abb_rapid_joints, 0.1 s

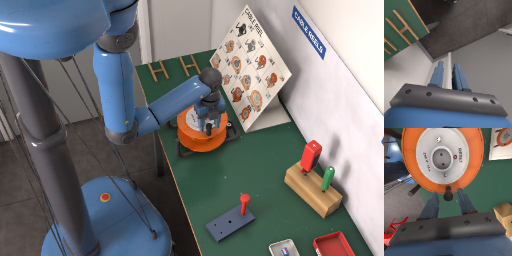R joints 5 -10 114 0 -104 104, 370 -243 153, 0 0 -100, 94 -33 0, 46. L joints 33 -5 118 0 -104 -1, 371 402 207, 13 8 -99, -53 85 0, 24. Torso joints 837. Base. Camera -368 -1112 1496, 39 51 -77, 80 -61 0
T_ROB_R: MoveAbsJ [5.2,-10.0,113.7,-0.2,-103.8,104.3], vmax, fine, tool0;
T_ROB_R: g_MoveTo 46.1;
T_ROB_L: MoveAbsJ [32.6,-5.1,118.4,0.0,-104.4,-0.5], vmax, fine, tool0;
T_ROB_L: g_MoveTo 23.9;
Set_torso [836.6];
Set_base [0.0,0.0,0.0];

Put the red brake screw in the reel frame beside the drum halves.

T_ROB_R: MoveAbsJ [5.5,-9.6,116.3,-0.2,-106.6,103.3], vmax, fine, tool0;
Set_base [0.2,0.1,0.0];
